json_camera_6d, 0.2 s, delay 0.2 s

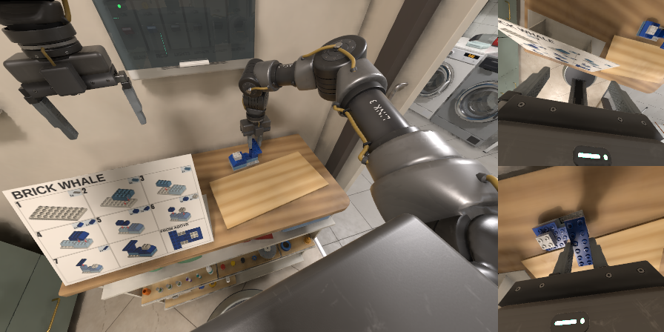R 24 -92 749, 0 67 74, 94 -25 23, 31. L -274 -81 339, 0 67 74, 91 -30 27, 110. Head -24 48. Camera 598, 0 -67 -74
{"right": {"position": [0.024, -0.092, 0.749], "rotation": [-0.335, -0.700, 0.630, 0.942, -0.248, 0.225], "gripper": 0.031}, "left": {"position": [-0.274, -0.081, 0.339], "rotation": [-0.407, -0.676, 0.614, 0.913, -0.301, 0.274], "gripper": 0.110}, "head": [-0.419, 0.833]}

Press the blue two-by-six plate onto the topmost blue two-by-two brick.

{"right": {"position": [0.021, -0.092, 0.770], "rotation": [-0.404, -0.678, 0.614, 0.915, -0.298, 0.273], "gripper": 0.019}, "left": {"position": [-0.274, -0.081, 0.339], "rotation": [-0.407, -0.676, 0.614, 0.913, -0.301, 0.274], "gripper": 0.110}, "head": [-0.418, 0.834]}
